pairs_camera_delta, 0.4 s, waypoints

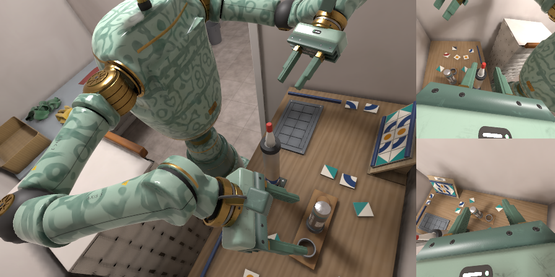R 141 139 344, 89 33 30, -11 81 -58, 71. L 196 -137 490, -50 84 21, -61 -52 60, 38. Base. Camera 843, -27 -58 -77

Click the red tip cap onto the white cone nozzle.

done
